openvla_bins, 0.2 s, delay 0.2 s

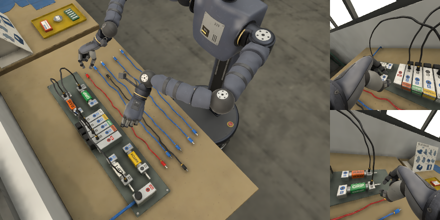R -389 -218 1321, -15 80 59, -98 -6 -17, 8, tips 15 31 124, 16 63 125, 6 44 71, -10 39 63, -22 39 58. L -179 52 1149, -41 56 72, 17 -73 66, 8, tips 15 -31 124, 15 -63 125, 7 -43 75, -10 -41 66, -21 -39 59. Base. Camera 1155, 2 -53 -85

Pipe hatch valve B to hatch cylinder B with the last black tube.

137 123 132 152 116 122 20 128 128 128 128 128 128 128 128 129 128 129 128 128 128 128 156 137 125 117 156 128 20 128 128 128 128 128 128 128 128 128 128 128 128 128 128 128 128 128 128
